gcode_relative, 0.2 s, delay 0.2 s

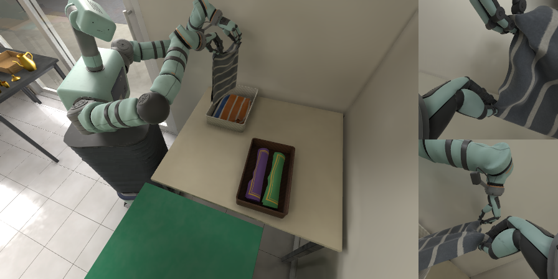R 582 69 410, 52 15 -84, 49 76 43, 0, tips 16 35 103, 18 46 105, 5 43 105. L 669 187 394, 50 9 -86, -69 64 -34, 0, tips 12 -30 105, 19 -42 106, 5 -42 106. Base. Camera 555 -723 838, -4 61 -79, 100 -2 -7

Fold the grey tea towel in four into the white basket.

G4 P0
